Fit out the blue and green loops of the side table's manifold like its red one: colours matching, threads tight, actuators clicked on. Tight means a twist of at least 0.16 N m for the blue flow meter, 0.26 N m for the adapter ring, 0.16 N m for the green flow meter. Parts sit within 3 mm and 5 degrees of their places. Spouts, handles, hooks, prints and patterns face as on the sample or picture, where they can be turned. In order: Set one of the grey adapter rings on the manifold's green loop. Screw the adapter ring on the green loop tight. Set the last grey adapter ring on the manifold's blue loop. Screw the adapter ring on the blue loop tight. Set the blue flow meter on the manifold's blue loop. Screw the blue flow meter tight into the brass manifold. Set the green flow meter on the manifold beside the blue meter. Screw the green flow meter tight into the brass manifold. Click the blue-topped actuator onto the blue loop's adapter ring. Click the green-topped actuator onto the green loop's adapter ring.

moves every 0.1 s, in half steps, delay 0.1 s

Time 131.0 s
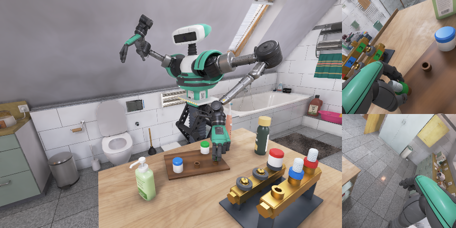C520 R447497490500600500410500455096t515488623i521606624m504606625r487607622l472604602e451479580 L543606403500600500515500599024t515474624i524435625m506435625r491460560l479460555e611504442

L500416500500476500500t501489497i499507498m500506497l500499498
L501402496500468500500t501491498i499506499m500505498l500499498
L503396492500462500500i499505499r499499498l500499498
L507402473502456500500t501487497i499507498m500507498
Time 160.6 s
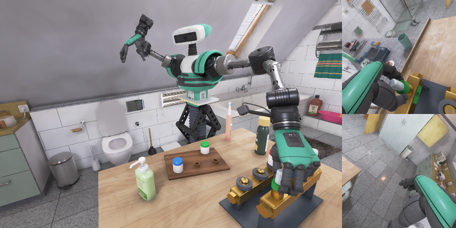C520 R447497490500600500410500455096t515488623i521606624m504606625r487607622l472604602e451479580 L564579330500600500520500598024t516474624i524433625m506437625r490457556l478458551e598509431

hold
Lt498490498i499508498m500503499
Lt499497499i500503499m500501499
Lt500501500i500499500m500499500
Lt500501500i500499500m500499500
Lt500502500i500498500m500498500
Lt500502500i500498500m500498500
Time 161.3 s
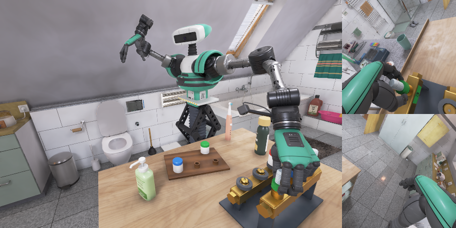C520 R447497490500600500410500455096t515488623i521606624m504606625r487607622l472604602e451479580 L564579331500600499521501598027t516475624i524431625m505436625r490457556l478458551e598509431

Lt500503500i500497500m501497500
Lt500502500i500499500
Lt501500500
Lt500499500m500500499
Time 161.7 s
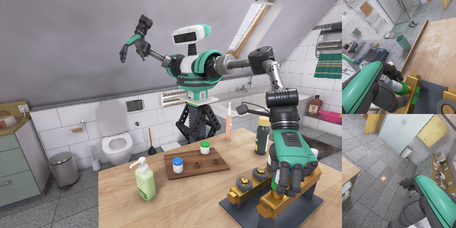C520 R447497490500600500410500456096t515488623i521606624m504606625r487607622l472604602e451479580 L563579331500600500521500598032t516477624i524429625m506432625r490457556l478458551e598509431

hold
L500498500
Lm500501500
hold
L500500500500496500500
L500500500502478500500
L500500502502456500500
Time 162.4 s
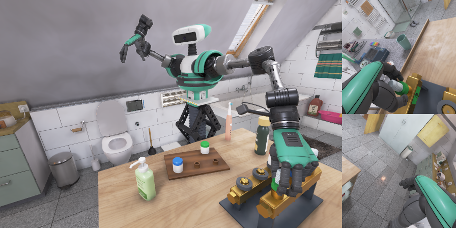C520 R447497490500600500410500455096t515488623i521606624m504606625r487607622l472604602e451479580 L563579331500600500519500598032t516477624i524429625m506432625r490457556l478458551e598509431

L500500502500438500500
L500498500500428500500
L500498500500430500500
L500500500500442500500t499499500i500503500m500502500r501503510l501502509
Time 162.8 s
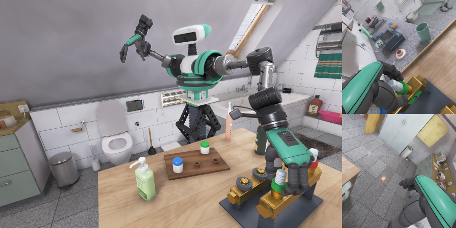C520 R447497490500600500410500455096t515488623i521606624m504606625r487607622l472604602e451479580 L563578331500600500473500596032t516477624i524429625m506432625r490457556l478458551e595509429

L500500500500466498500t499496500i500505500m500504500
Lm500499500
L500500502500498500500t500501500i500505500
Lt500499500i500501500m500501500
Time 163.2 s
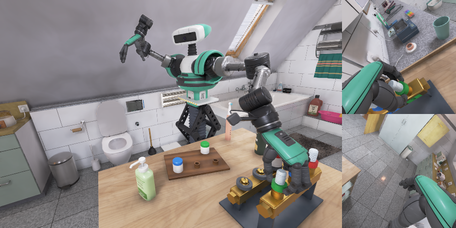C520 R447497490500600500410500455096t515488623i521606624m504606625r487607622l472604602e451479580 L563578331500600500454500589028t515476624i524433625m506432625r491460566l479461560e591514427

Lt501491498i499504499m500506499r500500499l500500499
L500500500t501483496i498508497m500509497r500500497l500500497
Lt501486497i499508498m500507498
Lt501484496i499508498m500508497r500500497l501500497
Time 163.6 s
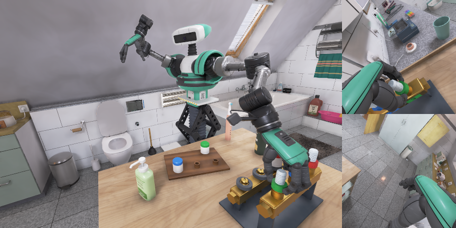C520 R447497490500600500410500455096t515488623i521606624m504606625r487607622l472604602e451479580 L563579331500600500454500589026t515474624i524434625m506434625r491460564l479460558e592514427

Lr500500497l501499498
L500498500500502500500t501483496l501499498
L500500500500516500500t501483495i498509497r500500497l500500498
L500500500500532500500
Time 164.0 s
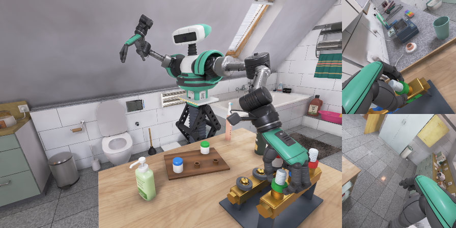C520 R447497490500600500410500455096t515488623i521606624m504606625r487607622l472604602e451479580 L563579331500600500455500589025t515474624i524434625m506434625r491460561l479460555e592514427

L500498500500540500500t501482495m500508497r499500497l500500498
L498498500500538500500t499480494i499511497m500509497l500500498
L498498500500524500500t498478493i499513496m500510496r500499498l500499498
Lt497478493m500508497
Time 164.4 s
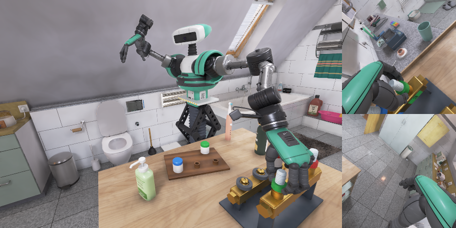C520 R447497490500600500410500455096t515488623i521606624m504606625r487607622l472604602e451479580 L564579331500600500479500598025t519474624i523433625m506436624r490460558l479460553e595510429

Lt496478493i499513497l500499499
Lr499499499l500499499
Lt496476492i499514496m500509496
Lt496474491m500510496r499498499
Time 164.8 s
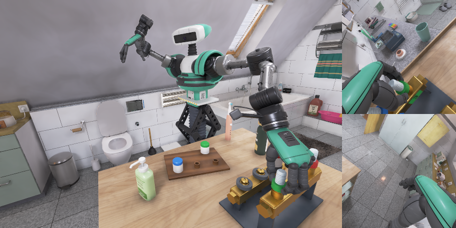C520 R447497490500600500410500455096t515488623i521606624m504606625r487607622l472604602e451479580 L564579331501600500481500598024t518473624i523433625m506436625r490459557l478458551e595509429

L496498501500504502500
L496498501500518502500
L496498501500532500500
L496498501498540500500
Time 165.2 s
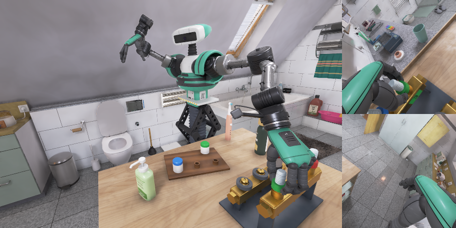C520 R447497490500600500410500455096t515488623i521606624m504606625r487607622l472604602e451479580 L564579331500600500489500599024t518473624i523433625m506436625r490458556l478458551e596509430

L496498501498538500500
L496498499500526500500t494474491i498515496
hold
L496498501t491475491
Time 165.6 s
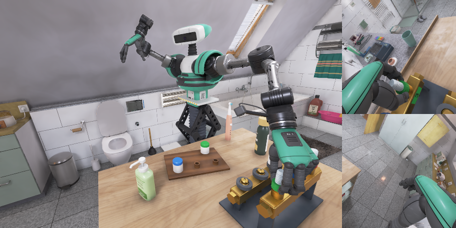C520 R447497490500600500410500455096t515488623i521606624m504606625r487607622l472604602e451479580 L564579331500600500510500600023t521473624i524433625m505437625r490458556l478458551e597508431

hold
Lt490472489i498516495m500511495
Lt490470487i498517494m500512494
L496498501500504500500t490469487
L498498502500514500500
L498498502500524502500
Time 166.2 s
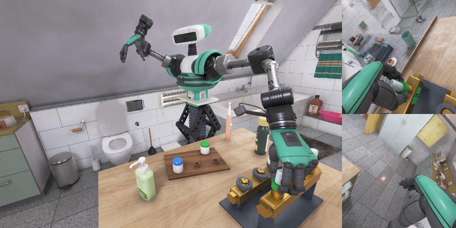C520 R447497490500600500410500455096t515488623i521606624m504606625r487607622l472604602e451479580 L563579331501600500511500599023t520472624i524433625m504436624r490458556l478458551e597508431

L498498502500530502500
L496498501500530500500t488470487
L496498501500520500500
Lt484471487m502512495
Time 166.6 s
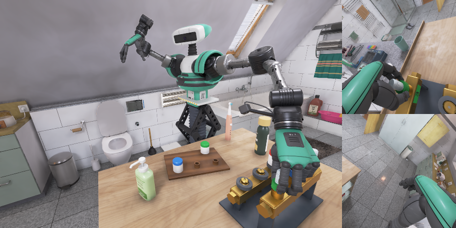C520 R447497490500600500410500455096t515488623i521606624m504606625r487607622l472604602e451479580 L564579331500600500529500596022t523471624i524433625m504437624r490458556l478458551e598509431

hold
hold
L496498501500494500500t492485495i499509497m501506497
L494496501502486500500t500499500i500500501m499500500
L496496501502490500500t500501500i500499500m500499500
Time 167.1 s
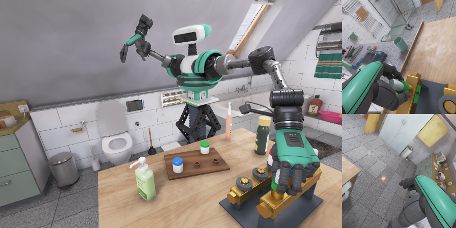C520 R447497490500600500410500455096t515488623i521606624m504606625r487607622l472604602e451479580 L564579331500600499527501596022t522472624i524433625m504437624r490458556l478458551e598509431

Lt500501500i500498500m500498500
Lt500501500i500498500m500498500
Lt500501500i500497500m500498500
Lt497506500i500495500m501493500r500500503l501502502
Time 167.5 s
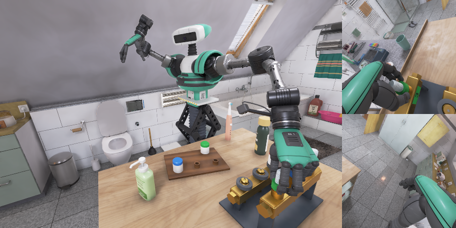C520 R447497490500600500410500456096t515488623i521606624m504606625r487607622l472604602e451479580 L563578331500600500522500597028t522475624i524430626m503434625r490458556l478458551e597508431

L500500502t495506500i500496500m501491500r500501504l501502503
Lt495504500m503493500r500502507l500502506
L502498500t496501500m502497500l500501505
L502482500m501500500r500500504
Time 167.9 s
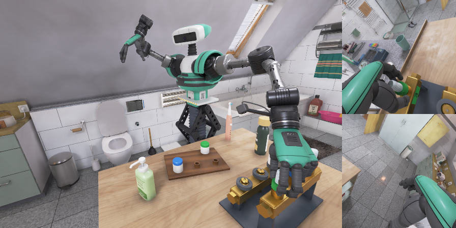C520 R447497490500600500410500456096t515488623i521606624m504606625r487607622l472604602e451479580 L563578331500600500523500597039t518480624i524426626m505426625r490459560l479460555e597508431

L500464500t498500500r500500502
L500446500r500500502l501500502
L497436504t499503500i500498499m500498500
L475444526t500507500i500493499m501493500
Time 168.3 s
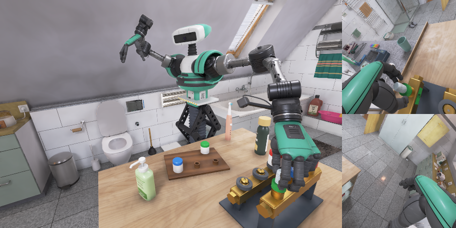C520 R447497490500600500410500455096t515488623i521606624m504606625r487607622l472604602e451479580 L563572331500600500523500597040t515480624i524426626m506426625r490459564l478461558e598507432

L448464554i500493500r500500501
L426482577t500505500e524466524
L414490589
L409498596
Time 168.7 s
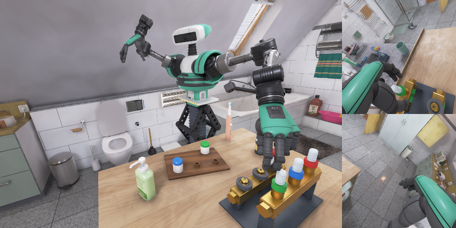C520 R447497490500600500410500455096t515488623i521606624m504606625r487607622l472604602e451479580 L554564340500600500522500597053t515486624i524419625m507419625r490459566l479461559e602500436

L411502597502502500500
L409500594
L409500594
L409500594
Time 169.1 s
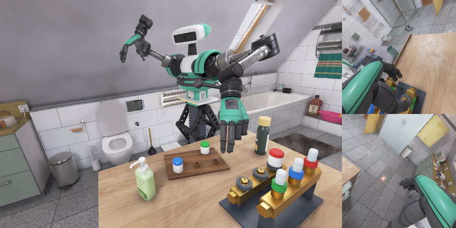C520 R447497491500600500410500456096t515488623i521606624m504606625r487607622l472604602e451479580 L534563360500600499523501597054t515487624i524418626m507419625r490459566l479461560e604495438

L409500594
L411504595
L411510593
L421530582
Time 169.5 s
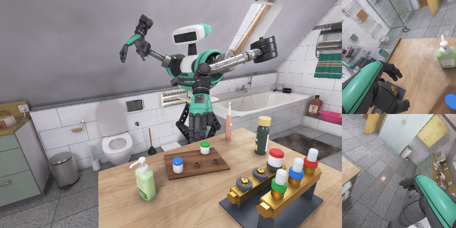C520 R447497491500600500410500456096t515488623i521606624m504606625r487607622l472604602e451479580 L515563380500600499523501597054t515487624i524418626m507419625r490459566l479461560e600499434

L434558568
L456586545
L478600525
L492604509
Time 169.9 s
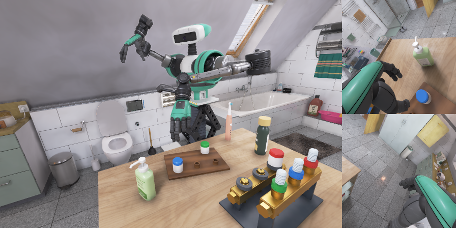C520 R447497491500600500410500455096t515488623i521606624m504606625r487607622l472604602e451479580 L501575395500600499523501597054t515487624i524419626m507419625r490459566l479461560e591512427

L499600504
L502578500
L502554500
L500526500
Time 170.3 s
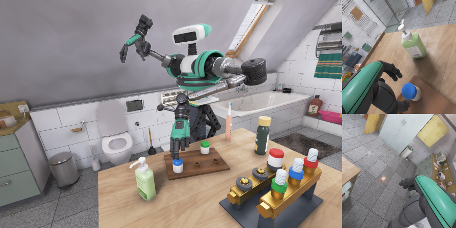C520 R447497490500600500410500455096t515488623i521606624m504606625r487607622l472604602e451479580 L500595396500600500523500597054t515487624i524419626m507419625r490459566l479461560e587520426

L500508502
L500498500500500500500
hold
L500500500
L500510500
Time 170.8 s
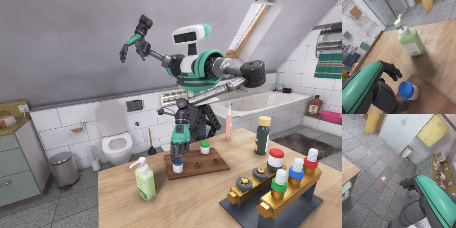C520 R447497490500600500410500455096t515488623i521606624m504606625r487607622l472604602e451479580 L500599396500600500523500597054t515487624i524419626m507419625r490459566l479461560e587522426

L500524500t500496500i500502500m500502500
L500530500t500494500i500508500m500507500
L500528500t500494500i500511499m500510500
L500518500t500495500i500505499m500504500
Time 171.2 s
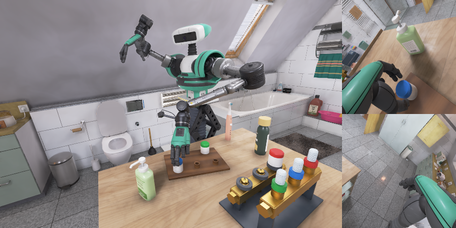C520 R447497490500600500410500455096t515488623i521606624m504606625r487607622l472604602e451479580 L500603396500600500523500597049t515484624i524421626m507421625r490459566l479461560e586524425

Li500504500m500504500
Lt500494499
Lt502477495i499512498m499511497r500500498l500500498
Lt504461486i498519494m499518493r500500497
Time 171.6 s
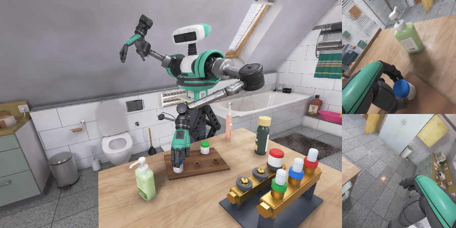C520 R447497491500600500410500455096t515488623i521606624m504606625r487607622l472604602e451479580 L500605396500600500523500597039t515481624i524427626m507427625r490459566l479461560e585525425

Lt504461486i497520494m499519493l501500497
Lt504463487m499519493r500500497
Lt503467489i498518495m499517494r500500497l501499497
L500498502t502472492i499515497m500514496
